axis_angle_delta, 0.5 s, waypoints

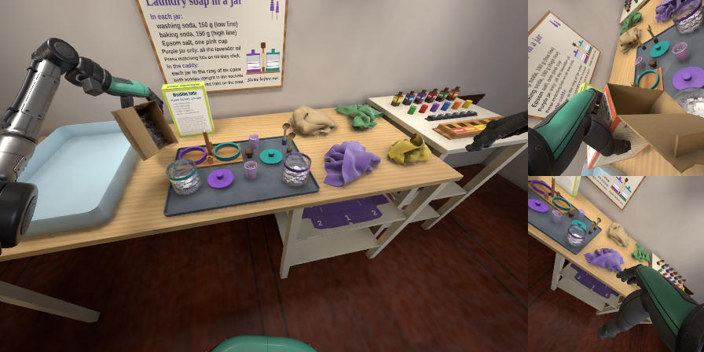R 395 -393 292, 0 1 -100, 97 25 0, 96, tips 15 -12 123, 21 106 124, 4 106 125, -13 107 122, -28 104 102. L 671 395 221, 18 7 -98, -73 67 -8, 55, tips 15 -5 124, 21 -74 126, 5 -75 126, -12 -75 122, -28 -88 110. Base. Head 3 37. Camera 143 5 497, 71 4 -70, 5 -100 -1

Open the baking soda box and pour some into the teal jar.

right position: -0.1 0.0 0.0; rotation: 0.99 -0.14 -0.10 0.7; thumb: 0.0 -0.1 0.0; index: 0.0 0.0 0.0; ring: 0.0 0.0 0.0
left position: -0.3 -0.4 0.2; rotation: 0.74 -0.66 -0.13 3.9; gripper: 4.0; thumb: -0.6 -3.1 -0.5; index: -0.1 1.7 -0.4; middle: 0.0 0.8 -0.3; ring: 0.0 0.3 0.0; little: 0.0 -0.1 -0.1
base: 0.0 0.0 0.0
head: -0.8 -0.1
